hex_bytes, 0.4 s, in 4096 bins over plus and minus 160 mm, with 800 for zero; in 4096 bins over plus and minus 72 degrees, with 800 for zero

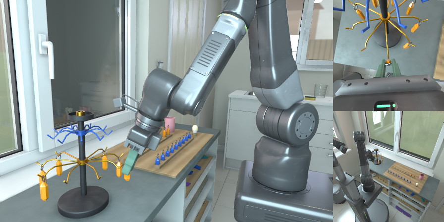R -88 259 549, -37 93 6, 17 0 99, 16. Base. Camera 381, 1 19 98, 100 -3 0

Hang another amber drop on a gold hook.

80081F804800800800FFF800800800
